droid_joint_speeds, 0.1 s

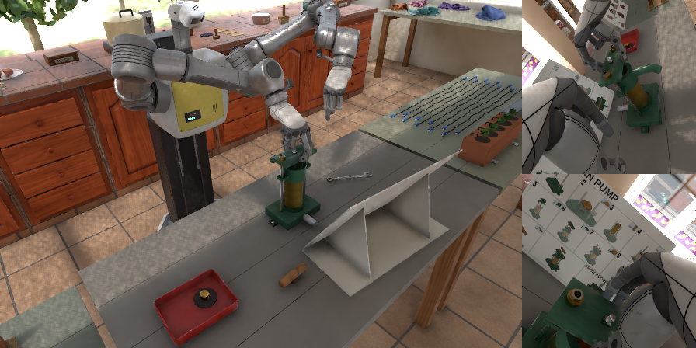R joints 119 45 -102 111 77 -66 96, 659 -12 231, 0 -1 -100, 100 -3 0, 52, tips 13 16 134, 26 84 135, 7 84 135, -11 47 60. L joints 119 78 -102 112 126 -47 -13, 602 205 265, 0 -1 -100, -49 87 -1, 17, tips 15 -27 134, 16 -74 135, 7 -47 80, -11 -44 71. Torso joints 595. Base. Camera 1269 -652 765, -63 53 -57, 65 76 -3

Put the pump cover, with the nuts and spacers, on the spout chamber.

[-0.06, -0.02, -0.02, 0.03, -0.09, 0.01, 0.07, 0.65, 0.000, 0.000, 0.000, 0.000, 0.000, 0.000, 0.000, 0.000, 0.000, 0.000, 0.000, 0.000, 0.00, 0.00, 0.00, 0.00, 0.00, 0.00, 0.00, 0.84, 0.000, 0.000, 0.000, 0.000, 0.000, 0.000, 0.000, 0.000, 0.000, 0.000, 0.000, 0.000, 0.000, 0.000, 0.000, 0.00]
